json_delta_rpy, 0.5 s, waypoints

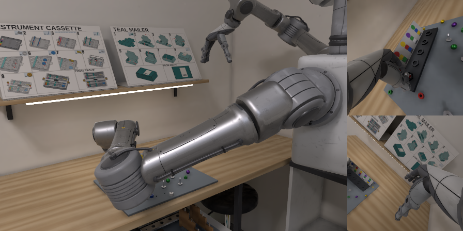R 545 -139 452, 0 0 -100, 100 0 0, 104, tips 9 -10 133, 25 112 135, 7 113 135, -11 113 131. L 680 255 38, 1 -2 -100, -63 77 -2, 3, tips 17 -38 123, 18 -67 124, 7 -47 73, -11 -45 65. Base. Camera -142 835 497, 67 -70 -23, -73 -69 -2

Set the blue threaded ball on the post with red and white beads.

{"right": {"position": {"x": -0.1, "y": -0.4, "z": 0.0}, "rotation": {"roll": 0.0, "pitch": -0.1, "yaw": 0.0}, "thumb": {"thumb_x": 0.0, "thumb_y": 0.1, "thumb_z": 0.0}}, "left": {"position": {"x": -0.6, "y": 0.1, "z": -0.1}, "rotation": {"roll": 0.0, "pitch": 0.0, "yaw": 0.8}, "grip": 0.12, "thumb": {"thumb_x": -1.0, "thumb_y": 7.0, "thumb_z": 0.0}, "index": {"index_x": -0.7, "index_y": -3.2, "index_z": -1.0}, "middle": {"middle_x": 0.0, "middle_y": 0.1, "middle_z": 6.6}, "ring": {"ring_x": 0.0, "ring_y": 1.1, "ring_z": 6.4}}, "base": {"forward": 0.5, "left": 0.4, "turn_left": 0.0}}
